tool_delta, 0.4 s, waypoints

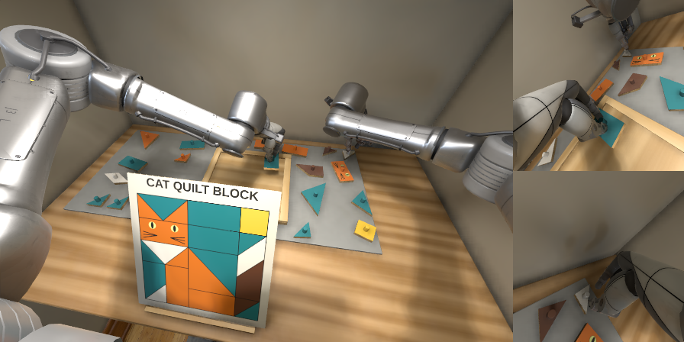R 350 481 597, 0 100 0, 93 0 36, 10, tips 15 32 134, 17 69 135, 7 47 80, -11 43 71. L 49 453 513, -2 100 0, -55 -1 -83, 0, tips 17 -39 134, 17 -62 135, 7 -49 68, -11 -47 60. Base. Camera 542, 0 71 70, 100 0 0

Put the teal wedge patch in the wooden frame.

R501499499500500500499t500500500i500501500m499499501r500500500 L516487506502501510500t501493498i501507497m500500500r500500500 B500500500
